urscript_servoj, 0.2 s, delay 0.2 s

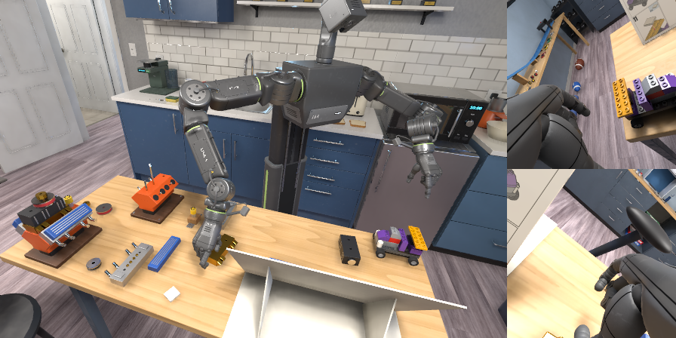R joints 73 94 -115 99 31 -38 97, 363 -585 913, 1 2 -100, 64 -77 -1, 28, tips 13 11 91, 13 67 92, 5 36 62, -8 34 56, -18 33 50. L joints 58 46 -68 121 41 -74 51, 491 106 1042, 0 0 -100, -94 34 0, 54, tips 13 6 104, 13 -84 105, 5 -36 62, -8 -34 55, -18 -33 50. Torso joints 840. Base. Camera 840 -728 1508, -75 42 -51, 47 88 4
servoj([1.2756, 1.6417, -2.0074, 1.7245, 0.5495, -0.6697, 1.6878]) # right
rq_move(167) # right
set_thumb([0.013, 0.011, 0.091]) # right
set_index([0.013, 0.067, 0.092]) # right
set_middle([0.005, 0.036, 0.062]) # right
set_ring([-0.008, 0.034, 0.056]) # right
set_little([-0.018, 0.033, 0.050]) # right
servoj([1.0080, 0.8024, -1.1942, 2.1072, 0.7207, -1.2964, 0.8839]) # left
rq_move(85) # left
set_thumb([0.013, 0.006, 0.104]) # left
set_index([0.013, -0.084, 0.105]) # left
set_middle([0.005, -0.036, 0.062]) # left
set_ring([-0.008, -0.034, 0.055]) # left
set_little([-0.018, -0.033, 0.050]) # left
set_torso([0.840])
set_base([0.000, 0.000, 0.0000])

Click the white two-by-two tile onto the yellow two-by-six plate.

servoj([1.2128, 1.4141, -2.0554, 1.1734, 0.8955, -0.5326, 1.6301]) # right
rq_move(166) # right
servoj([1.0074, 0.8035, -1.1942, 2.1078, 0.7207, -1.2958, 0.8838]) # left
rq_move(84) # left
set_base([0.000, 0.000, -0.0002])
